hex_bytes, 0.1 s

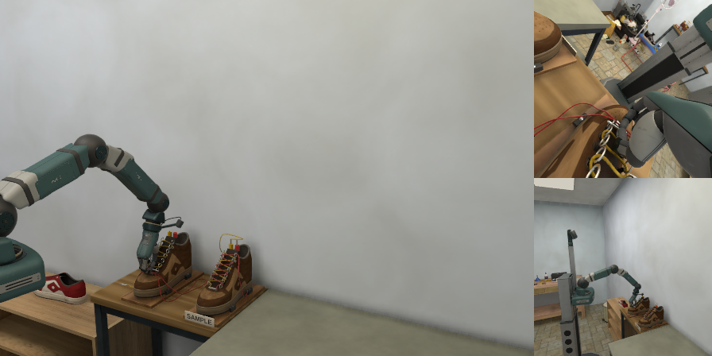R -398 786 1766, 3 97 23, -39 22 -89, 0, tips 18 39 106, 20 52 108, 7 44 65. Camera 876, 0 25 97, 100 0 0

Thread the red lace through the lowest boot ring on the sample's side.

8267F780A80080380FFFF800800800800800800800800800
